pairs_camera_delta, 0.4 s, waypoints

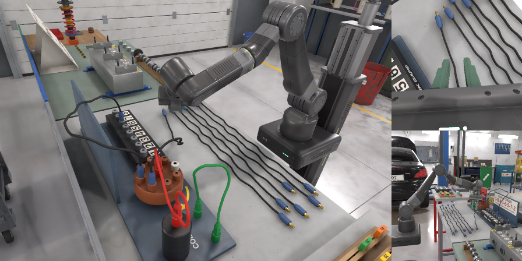R -70 -77 938, -8 34 94, 100 3 8, 23. Base. Camera 590, 6 -82 -57

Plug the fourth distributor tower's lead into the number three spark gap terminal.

position x=-49 y=+1 z=+131 rotation rx=+21.4 ry=-12.0 rz=-3.9 | base forward=+0 left=+0 turn_left=+0.0
